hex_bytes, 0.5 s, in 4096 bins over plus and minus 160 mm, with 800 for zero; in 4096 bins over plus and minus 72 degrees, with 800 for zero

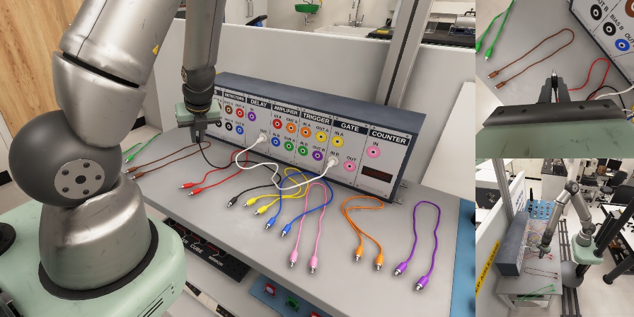R -113 384 729, -12 93 36, 95 0 31, 11. Base. Camera 1306, 0 53 85, 100 -1 0

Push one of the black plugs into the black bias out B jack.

A188868AD6F6800A93FFF800800800
